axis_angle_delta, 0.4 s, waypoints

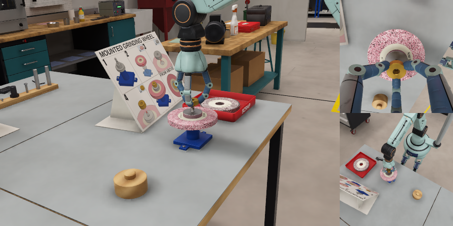R 488 -54 135, 0 0 -100, -94 33 0, 29, tips 0 -23 144, 19 12 145, -19 11 145. Base. Camera 94 827 476, 44 -82 -37, -89 -45 -5

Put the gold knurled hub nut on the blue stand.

position: 0.0 0.0 -1.4; gripper: 1.4; thumb: 0.0 3.3 -2.1; index: -4.0 -2.5 -3.6; middle: 4.0 -2.4 -3.6
base: 0.0 0.0 0.0
